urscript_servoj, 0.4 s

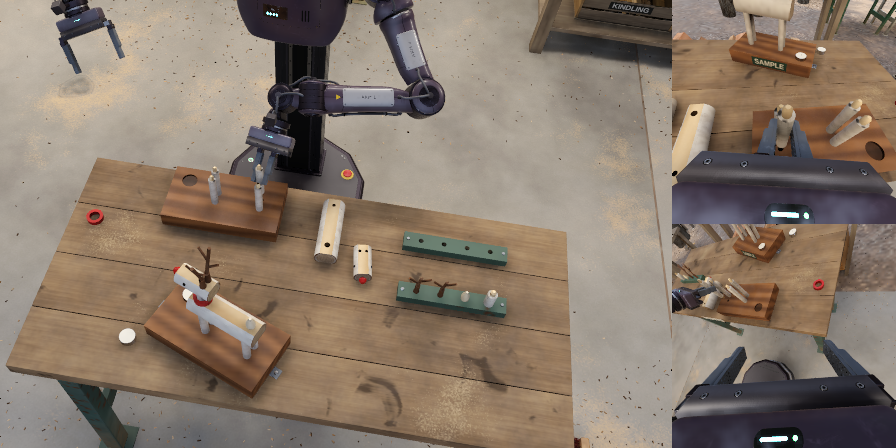R joints 68 135 -72 122 -46 43 -93, 318 -457 261, 52 44 -73, 32 -89 -31, 110. L joints 49 33 -74 118 -25 -75 -85, 517 -4 140, 79 -14 -59, -18 -98 -1, 17. Torso joints 740. Base. Camera 1550 259 1547, -55 -3 -83, -15 99 6
servoj([1.1781, 2.3477, -1.2513, 2.1281, -0.8025, 0.7505, -1.6313]) # right
rq_move(0) # right
servoj([0.8529, 0.5816, -1.2855, 2.0558, -0.4353, -1.3105, -1.4844]) # left
rq_move(214) # left
set_torso([0.740])
set_base([0.000, 0.000, 0.0000])

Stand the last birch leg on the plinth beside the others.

servoj([1.1779, 2.3472, -1.2520, 2.1267, -0.8023, 0.7515, -1.6324]) # right
servoj([0.9067, 0.5942, -1.3726, 2.0436, -0.3790, -1.2917, -1.4645]) # left
rq_move(234) # left
set_base([0.000, 0.000, -0.0001])
